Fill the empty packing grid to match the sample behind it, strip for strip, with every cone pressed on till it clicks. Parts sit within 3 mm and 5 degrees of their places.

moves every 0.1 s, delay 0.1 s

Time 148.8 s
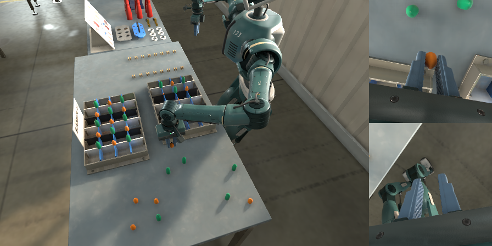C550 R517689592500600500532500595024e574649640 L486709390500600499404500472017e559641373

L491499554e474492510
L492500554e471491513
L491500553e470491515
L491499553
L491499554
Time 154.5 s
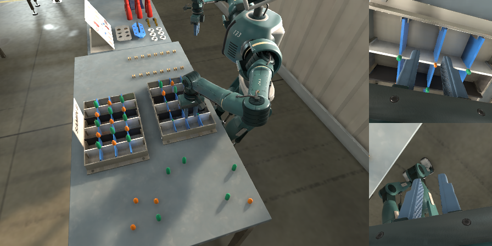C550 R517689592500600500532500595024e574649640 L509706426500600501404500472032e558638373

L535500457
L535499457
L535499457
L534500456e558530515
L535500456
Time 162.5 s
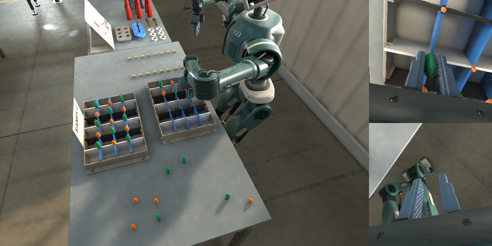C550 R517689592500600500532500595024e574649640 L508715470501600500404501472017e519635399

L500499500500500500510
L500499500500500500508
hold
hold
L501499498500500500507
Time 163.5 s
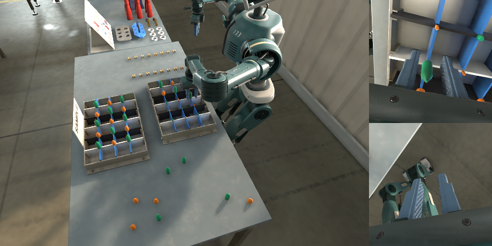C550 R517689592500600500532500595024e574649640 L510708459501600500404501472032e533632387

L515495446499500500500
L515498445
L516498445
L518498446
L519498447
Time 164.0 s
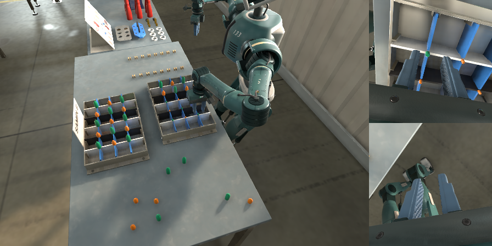C550 R517689592500600500532500595024e574649640 L518706433500600500404500472032e561640372

L520498447
L522498447e564530506
L523498448e558532512
L524498449e551528516
L526498449e545519518
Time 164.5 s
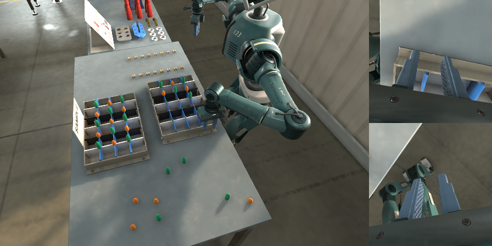C550 R517689592500600500532500595024e574649640 L529704405500600500404500472032e597655373

L527498448e540505517
L527498448e535494515
L526497449e529490513
L526497449e523495512
L526497448
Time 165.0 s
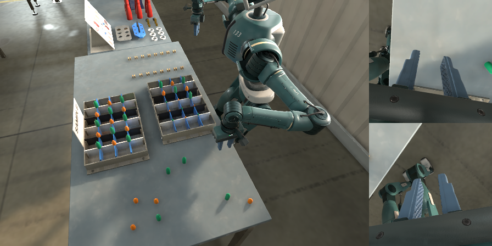C550 R517689592500600500532500595024e574649640 L543703379500600500404500472032e618658382

L526498449e513489507
L526498449
L525500449
L524506451500500500500
L521519455e497502498
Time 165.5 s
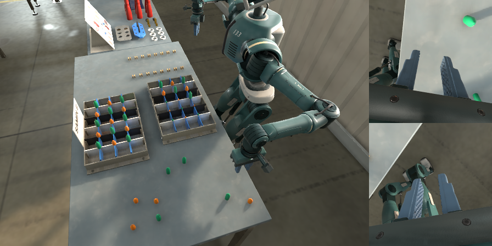C550 R517689592500600500532500595024e574649640 L557702352500600500404500472032e624654385

L517530462e496506498
L512531472
L507525481
L503514490
L500505496
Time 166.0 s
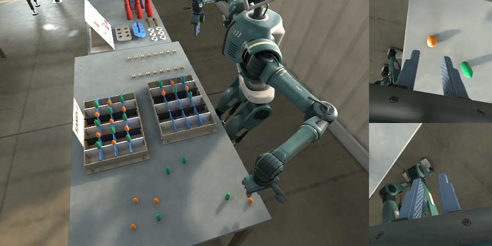C550 R517689592500600500532500595024e574649640 L566715334500600501404501472032e622656384

hold
hold
L500487501
L501476501500499501500
L503476502502494504500e505503504
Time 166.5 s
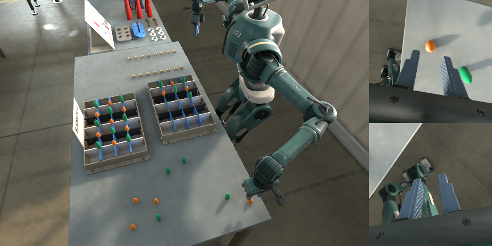C550 R517689592500600500532500595024e574649640 L566714333501600500404501472032e622655384

L505483502505487508500
L504491501508482511500
L502496502509479512500
L500498502509478513500
L500498502509478513500
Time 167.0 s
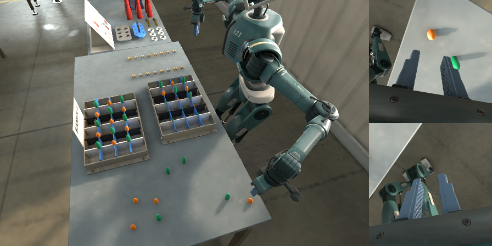C550 R517689592500600500532500595024e574649640 L568706334484598508415491449032e625658387

L501498501509479513500e508517511
L501499501508479513500
L501499500508478513500
L501499500509478513500
L501499500509479513500
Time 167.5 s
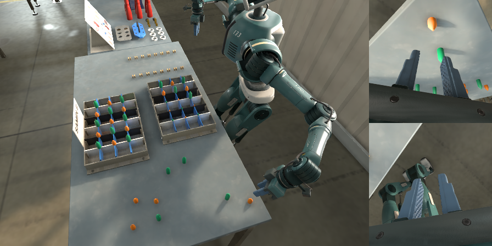C550 R517689592500600500532500595024e574649640 L568705335454588510450484415032e631667395

L501499499509479513500e507519517
L501499499509478513500
L501500499508479513500
L500500499507483511500e519483514
L499499499506486509500e526448507
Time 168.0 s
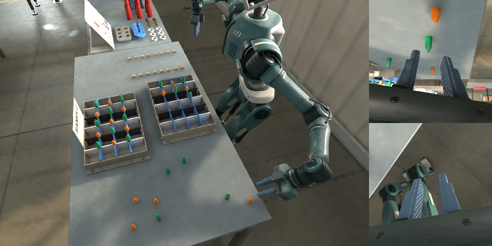C550 R517689592500600500532500595024e574649640 L569705335434575502486490401032e634675402

L501500499505487508500e521438502
L505509499504488507500e511456501
L510523499503491505500e505478502
L509530499502494503500e500495499
L504529500e497501496
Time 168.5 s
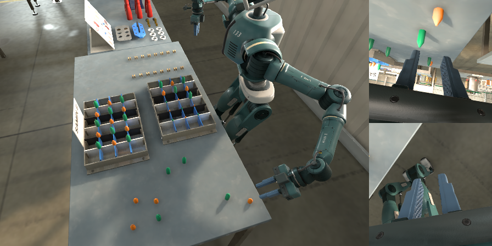C550 R517689592500600500532500595024e574649640 L570709334425565492510499400032e643653404

L500520501e496501494
L500510500
L500502500
hold
hold
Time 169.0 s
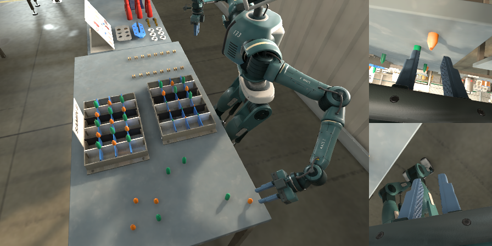C550 R517689592500600500532500595024e574649640 L571718334424565491512500401032e641654403

L500499500499503498500
L499498501497508496500
L498497501494514492500
L497497501492519489500
L497497502492521487500
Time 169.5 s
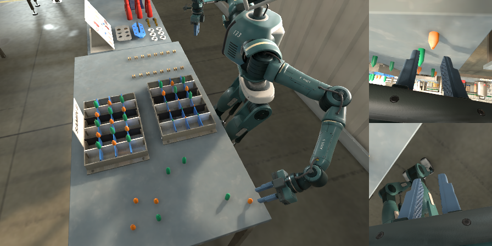C550 R517689592500600500532500595024e574649640 L571717335429571497497493400032e640651400

L497496502492522487500
L497496501491522487500
L497497500491522487500
L497499500491521487500
L497499500491521487500
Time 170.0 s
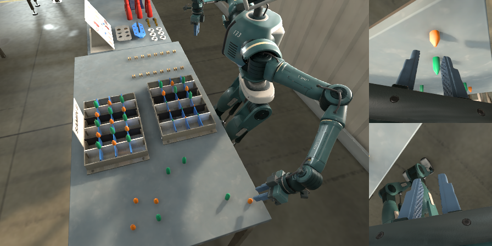C550 R517689592500600500532500595024e574649640 L569715335450586510455484412032e632642392

L497499500491522486500
L498500499491522486500
L497501499491522487500
L497501499491521487500
L497501498491521487500
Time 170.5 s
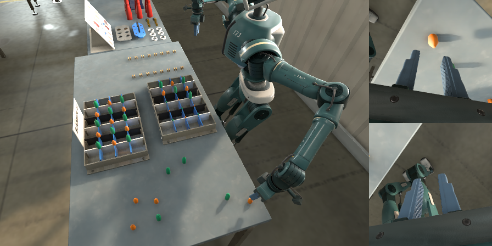C550 R517689592500600500532500595024e574649640 L568715335478597510420487441032e624635385

L497502498491521487500
L497502498493519489500e488497493
L497502498495514491500
L498501498496508495500
L499500500498504498500
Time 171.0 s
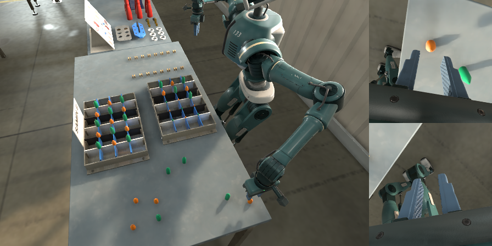C550 R517689592500600500532500595024e574649640 L566716334499600501404500470032e617631381

hold
hold
L500502500
L500513499
L500524499
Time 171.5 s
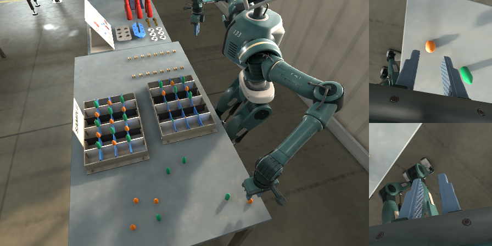C550 R517689592500600500532500595024e574649640 L566717334500600500404500472032e616631381

L500529500
L500526500500499500500
L501515500
L500505500
hold
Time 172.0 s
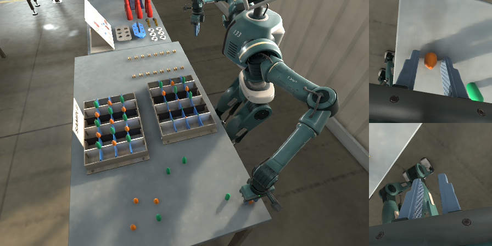C550 R517689592500600500532500595024e574649640 L567729334500600500404500472032e612634379

L500500500500500500468
hold
hold
hold
hold
hold
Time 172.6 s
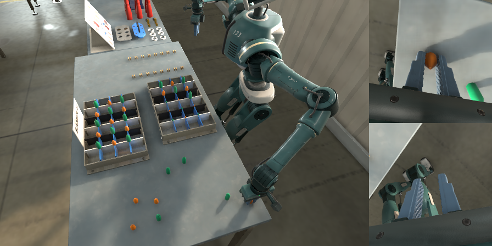C550 R517689592500600500532500595024e574649640 L566729334500600500404500472017e612634379

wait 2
L500487500
L500473501
L498460506e514490509
L493456513e515488511
L485468527e511489509
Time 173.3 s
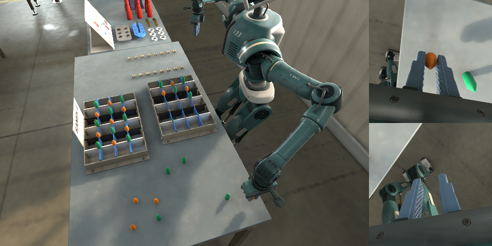C550 R517689592500600500532500595024e574649640 L566718334500600500404500472017e616631381

L478485540
L473496547
L473499548
L472500548e495499497
L473500548e490503494
